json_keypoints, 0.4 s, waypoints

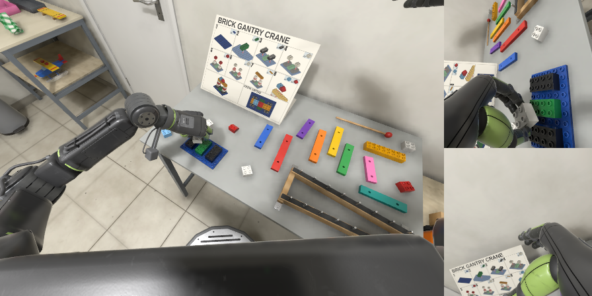R 436 -270 1278, 73 48 -49, 53 -85 -5, 96, tips 15 -12 123, 21 106 124, 4 106 125, -13 107 122, -28 104 102. L 453 62 877, 40 -2 -92, 6 100 1, 26, tips 15 -26 124, 23 -67 126, 6 -67 125, -10 -43 56, -22 -41 51. Base. Head -3 57. Camera 91 -4 1358, 54 -3 -84, -5 -100 0
{"right": {"points": [349.1, -328.5, 1336.2, 405.4, -221.3, 1280.4, 467.1, -319.4, 1274.8], "thumb": [14.9, -12.0, 123.1], "index": [21.1, 105.6, 124.2], "middle": [3.9, 106.3, 125.3], "ring": [-12.5, 106.7, 121.6], "little": [-28.2, 104.4, 102.2]}, "left": {"points": [405.1, 64.2, 987.5, 454.2, 84.6, 877.5, 451.4, 39.1, 877.3], "thumb": [14.9, -26.2, 124.1], "index": [23.5, -66.7, 125.7], "middle": [6.2, -67.0, 125.1], "ring": [-9.6, -42.8, 55.8], "little": [-21.8, -41.5, 51.0]}, "base": [0.0, 0.0, 0.000], "head": [-0.051, 0.999]}

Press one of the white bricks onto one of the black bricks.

{"right": {"points": [349.5, -328.4, 1336.0, 405.8, -221.2, 1280.2, 467.5, -319.3, 1274.7]}, "left": {"points": [382.9, 42.2, 978.8, 431.6, 29.5, 868.7, 415.0, 3.5, 868.7], "thumb": [18.7, -55.9, 113.2], "index": [21.6, -51.2, 121.1], "middle": [5.6, -53.7, 119.8], "ring": [-9.7, -43.1, 55.7], "little": [-21.2, -40.8, 51.2]}, "base": [-0.2, 0.3, 0.001], "head": [-0.049, 0.999]}
